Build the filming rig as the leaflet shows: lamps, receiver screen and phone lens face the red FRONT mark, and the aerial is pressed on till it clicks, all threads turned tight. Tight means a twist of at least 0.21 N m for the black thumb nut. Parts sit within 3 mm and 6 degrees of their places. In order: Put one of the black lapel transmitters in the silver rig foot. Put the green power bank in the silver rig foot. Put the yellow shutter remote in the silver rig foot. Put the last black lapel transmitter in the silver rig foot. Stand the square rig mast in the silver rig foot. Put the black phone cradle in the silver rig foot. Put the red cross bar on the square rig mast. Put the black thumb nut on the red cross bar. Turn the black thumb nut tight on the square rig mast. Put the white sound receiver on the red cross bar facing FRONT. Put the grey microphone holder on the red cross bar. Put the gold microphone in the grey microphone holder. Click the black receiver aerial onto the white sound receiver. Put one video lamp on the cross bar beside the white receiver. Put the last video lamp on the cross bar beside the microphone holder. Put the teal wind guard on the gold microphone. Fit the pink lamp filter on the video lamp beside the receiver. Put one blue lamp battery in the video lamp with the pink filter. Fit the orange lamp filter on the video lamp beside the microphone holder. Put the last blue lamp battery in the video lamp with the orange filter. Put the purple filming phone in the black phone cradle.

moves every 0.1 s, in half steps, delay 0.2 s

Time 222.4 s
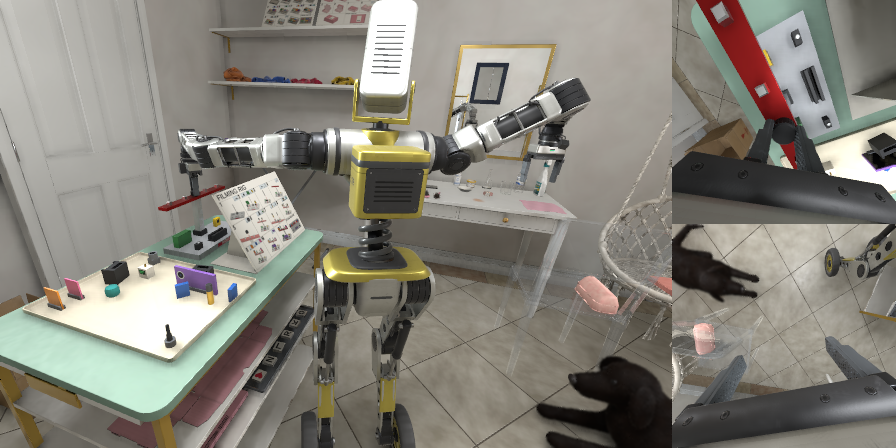C522 R687558520500600500401500487110e648490461 L363590542500600500557500418029e406538484

L500500500500520500500
hold
hold
L500500500500504500510
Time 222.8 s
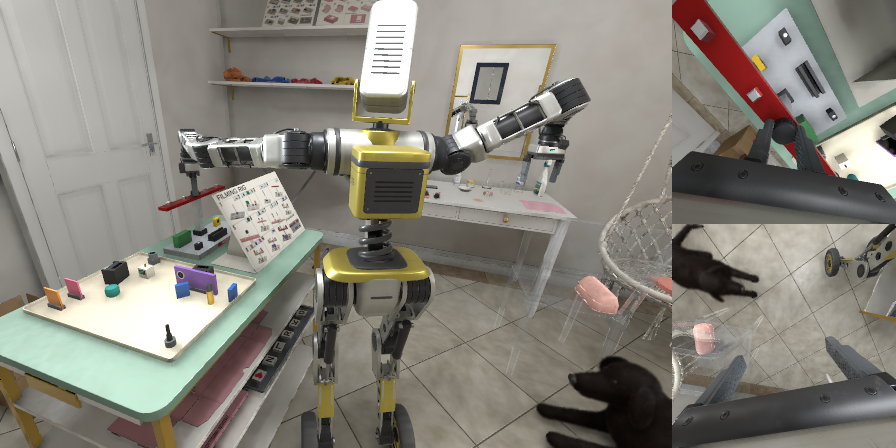C522 R687558520500600500401500487110e648490461 L363590542500600500542500409029e406538484

hold
hold
L500500500
hold
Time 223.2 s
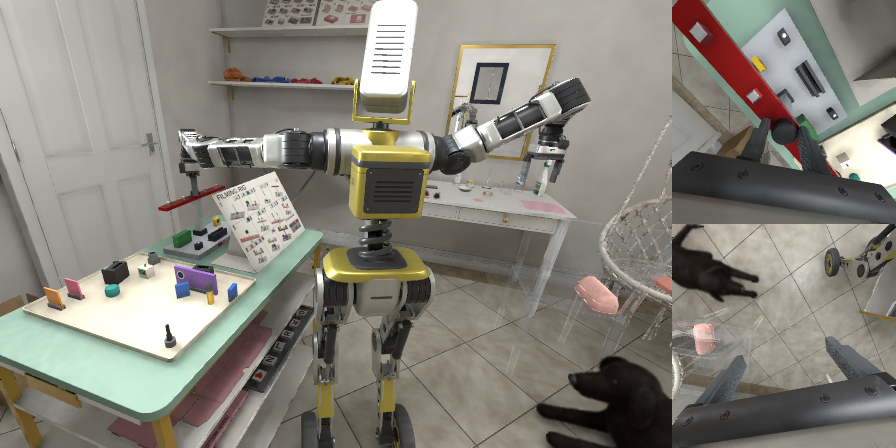C522 R687558520500600500401500488110e648490461 L363590542500600500541500409039e406538484

hold
hold
L500486500
L498470499
L494450494501498498500
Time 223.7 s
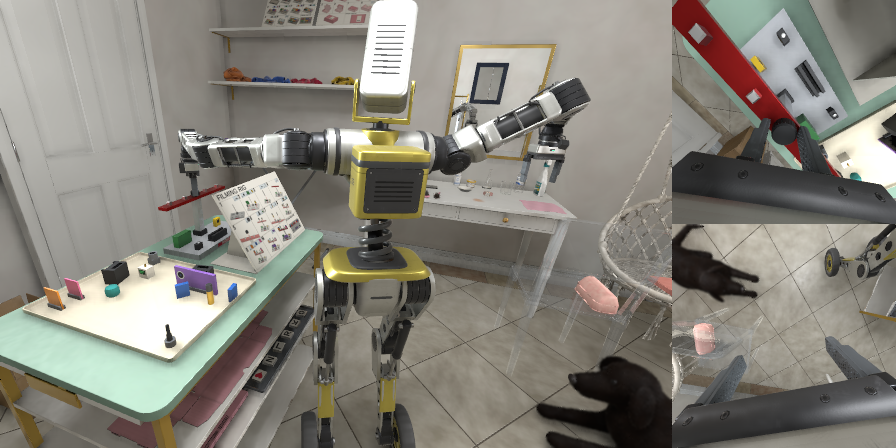C522 R687558520500600500401500487110e648490461 L363589542500600500540500408039e406538484

L488438486501494498517
L466452466501488498500
L446478443500480496500
L436500419504472493500
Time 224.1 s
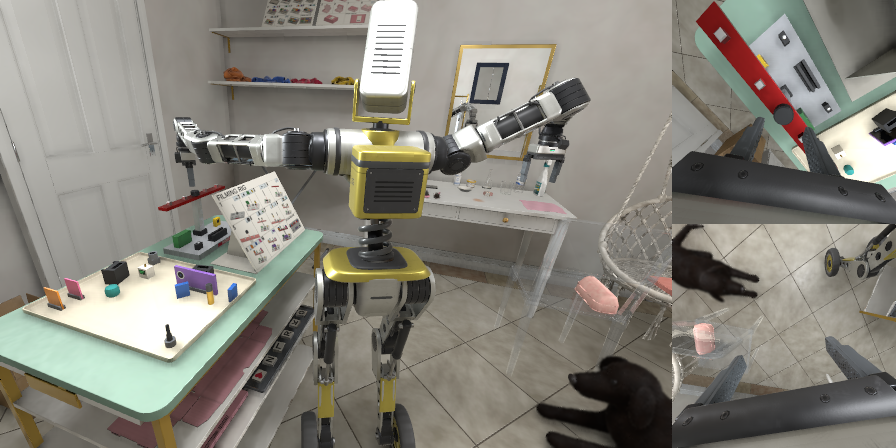C522 R687558520500600500401500487110e648490461 L361578540500600501543500410056e405534484

L440516405504468493500
L452532393504466493500
L470544392506466494500
L489550392506468497500
